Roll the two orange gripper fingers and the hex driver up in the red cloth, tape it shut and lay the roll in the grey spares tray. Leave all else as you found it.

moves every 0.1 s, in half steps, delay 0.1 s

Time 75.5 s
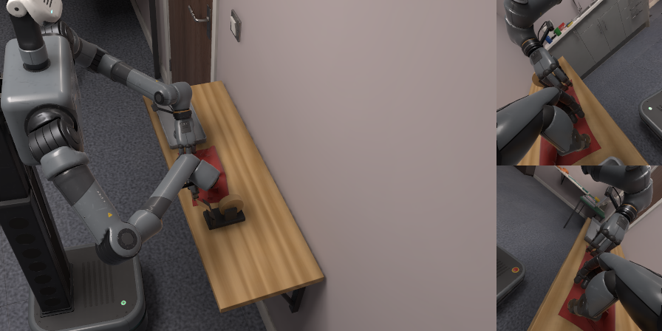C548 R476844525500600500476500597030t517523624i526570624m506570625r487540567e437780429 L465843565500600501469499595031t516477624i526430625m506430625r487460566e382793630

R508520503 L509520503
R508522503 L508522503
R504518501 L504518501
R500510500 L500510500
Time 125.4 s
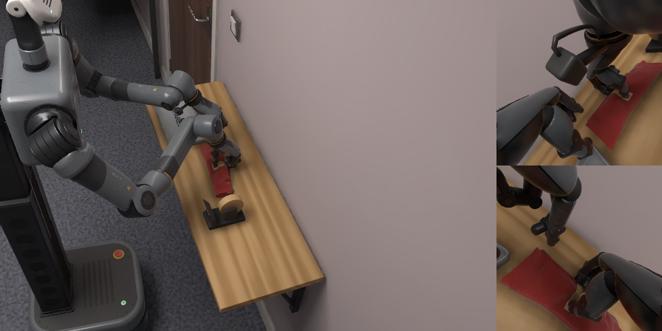C548 R500845558479597493592522532033t516523623i526572624m506572624r487542560e440797476 L488831585500600501400500503064t518494624i528409627m506418623r487460567e381805612

Lt499512498m500484500
hold
hold
Rt501503500m500499500
R500502500i500499500r500500501 Lt500498501i500503501m500503500
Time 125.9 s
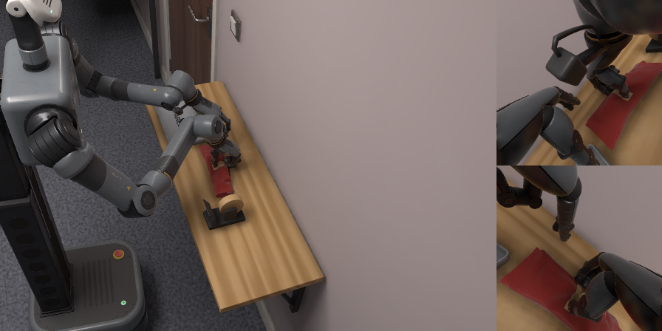C548 R500845558479597493592522532033t516523623i526571624m506572624r487542560e440797476 L488831585500600501400500503096t517513622i529394623m506393625r487460567e381805612

R502490501t501501500i500501500m500500501r500499502 Lt500492502i499508502m500508500
R503472499t500498500i500503500m500502500r500499505 Lt500489502i499511501m500512500
R500454494t500494500i500504500m500504500r500499505e511492487 Lt500489501i499512500m500512500
R498446482501500496500r500500505 Lt500488500i499510499m500512500
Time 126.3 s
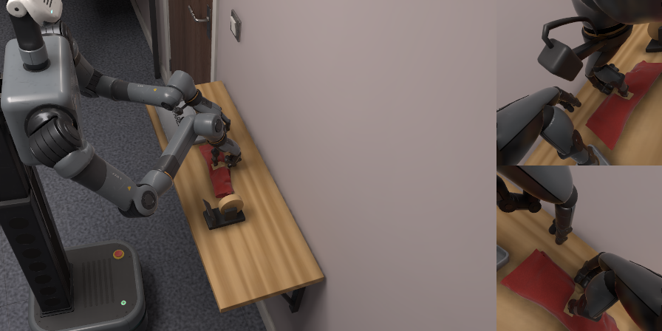C548 R500843558479597493592522532032t517523623i526572624m506572625r487541561e441797476 L488831585500600501400500503092t517508623i528400625m506399625r487460567e381805612

R498464452504502489500i500502500 L499502496500494500500t500490500i499511500m500512500
R499490425506504483500r500500501 L500504494500486500500t500490500i499512500m500512500
R500504411505504481500 L500508489500476500500t500489500i499511500m500511500
R500506411505504481500 L500508487500470500500t500490500i500505500m500505500
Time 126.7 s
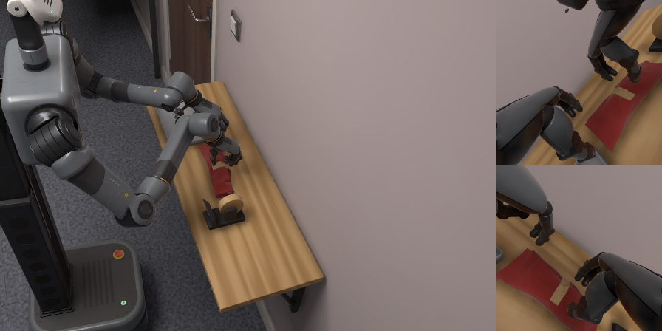C548 R500835550486599496594514531042t517518623i526576625m506576625r487541567e439798466 L488831584500600501400500498059t517492624i527417625m506417625r487460567e381806610

R500506423504502482500 L500510487500470500500t500502500m500501500
R500506442505502487500 L500510489500470500500t500498500i500504500m500503500r500500499
R501504468 L500512489500468500500t500499500i500502500m500502500r500501500
R500502489501500498500 L500510489500470500500t500496500
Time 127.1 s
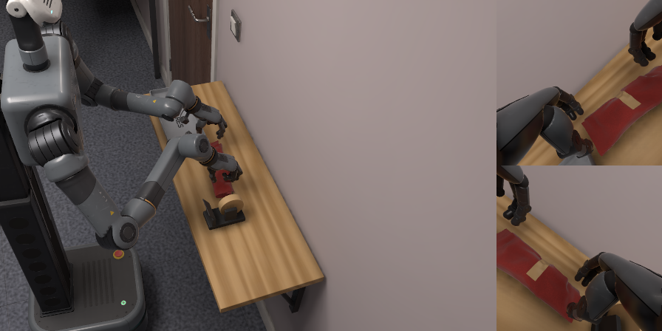C548 R501836533499600500596501529042t517518623i526576625m506576625r487540567e429800450 L488833581500600500403500476048t517487624i526423625m506422625r487459566e382808603

L499508491501476498500t500496499i500501499m500502499r500500501
L500506494503484499500t500498500i500499500m500500499
L499504496502492501500i500499500m500499500
Lm500499501
